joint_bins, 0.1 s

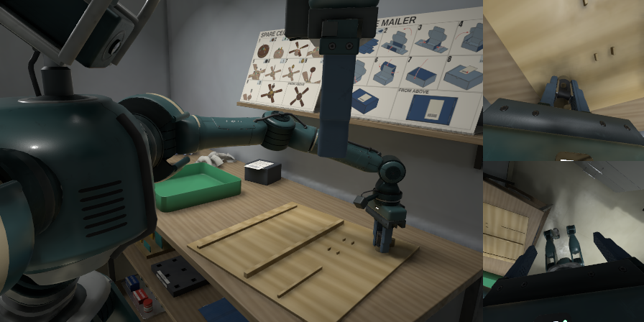R joints 151 20 -121 84 -35 96 -130, 405 -99 423, 0 0 -100, 0 -100 0, 110. L joints 89 46 -113 47 106 -72 21, 564 466 24, 0 0 -100, -39 92 0, 25. Torso joints 358. Base. Camera 398 -421 477, -23 94 -26, 97 24 1

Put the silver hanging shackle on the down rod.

128 129 128 129 128 127 128 255 139 132 120 136 131 125 131 0 129 128 128 128
